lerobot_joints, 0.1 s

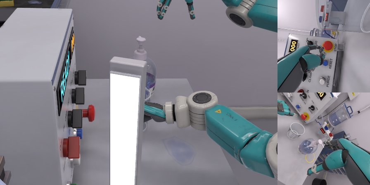R joints 67 68 -21 112 73 -103 28, 338 -269 243, 0 0 -100, 100 0 0, 63, tips 10 -8 81, 14 69 82, 3 70 83, -8 70 80, -19 69 68. L joints 62 5 -80 76 -21 -56 56, 471 -66 69, 72 14 -68, -63 54 -56, 0, tips 22 -51 63, 19 -72 80, 3 -26 42, -7 -25 39, -14 -25 36. Torso joints 371. Camera 512 484 461, -11 -87 -49, -99 10 4
{"right_j1.pos": 66.9, "right_j2.pos": 67.8, "right_j3.pos": -20.7, "right_j4.pos": 111.5, "right_j5.pos": 73.4, "right_j6.pos": -103.0, "right_j7.pos": 28.4, "right_grip.pos": 100, "right_thumb_x.pos": 9.8, "right_thumb_y.pos": -7.6, "right_thumb_z.pos": 81.3, "right_index_x.pos": 13.9, "right_index_y.pos": 69.4, "right_index_z.pos": 82.1, "right_middle_x.pos": 2.6, "right_middle_y.pos": 69.8, "right_middle_z.pos": 82.7, "right_ring_x.pos": -8.3, "right_ring_y.pos": 70.1, "right_ring_z.pos": 80.3, "right_little_x.pos": -18.6, "right_little_y.pos": 68.6, "right_little_z.pos": 67.6, "left_j1.pos": 61.5, "left_j2.pos": 5.5, "left_j3.pos": -80.4, "left_j4.pos": 76.2, "left_j5.pos": -20.6, "left_j6.pos": -56.2, "left_j7.pos": 55.9, "left_grip.pos": 0, "left_thumb_x.pos": 21.7, "left_thumb_y.pos": -51.4, "left_thumb_z.pos": 62.5, "left_index_x.pos": 18.8, "left_index_y.pos": -72.4, "left_index_z.pos": 79.8, "left_middle_x.pos": 3.4, "left_middle_y.pos": -26.2, "left_middle_z.pos": 42.0, "left_ring_x.pos": -6.7, "left_ring_y.pos": -24.6, "left_ring_z.pos": 38.8, "left_little_x.pos": -14.5, "left_little_y.pos": -24.6, "left_little_z.pos": 36.0, "t1.pos": 371.1}

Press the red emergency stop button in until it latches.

{"right_j1.pos": 67.0, "right_j2.pos": 67.7, "right_j3.pos": -20.7, "right_j4.pos": 111.5, "right_j5.pos": 73.4, "right_j6.pos": -103.1, "right_j7.pos": 28.4, "right_grip.pos": 100, "right_thumb_x.pos": 9.8, "right_thumb_y.pos": -7.6, "right_thumb_z.pos": 81.3, "right_index_x.pos": 13.9, "right_index_y.pos": 69.4, "right_index_z.pos": 82.1, "right_middle_x.pos": 2.6, "right_middle_y.pos": 69.8, "right_middle_z.pos": 82.7, "right_ring_x.pos": -8.3, "right_ring_y.pos": 70.0, "right_ring_z.pos": 80.3, "right_little_x.pos": -18.6, "right_little_y.pos": 68.6, "right_little_z.pos": 67.6, "left_j1.pos": 62.3, "left_j2.pos": -0.2, "left_j3.pos": -82.1, "left_j4.pos": 62.0, "left_j5.pos": -26.3, "left_j6.pos": -47.6, "left_j7.pos": 61.7, "left_grip.pos": 0, "left_thumb_x.pos": 21.7, "left_thumb_y.pos": -51.4, "left_thumb_z.pos": 62.5, "left_index_x.pos": 18.9, "left_index_y.pos": -72.7, "left_index_z.pos": 79.9, "left_middle_x.pos": 3.4, "left_middle_y.pos": -26.2, "left_middle_z.pos": 41.9, "left_ring_x.pos": -6.7, "left_ring_y.pos": -24.6, "left_ring_z.pos": 39.1, "left_little_x.pos": -14.5, "left_little_y.pos": -24.8, "left_little_z.pos": 36.4, "t1.pos": 370.9}
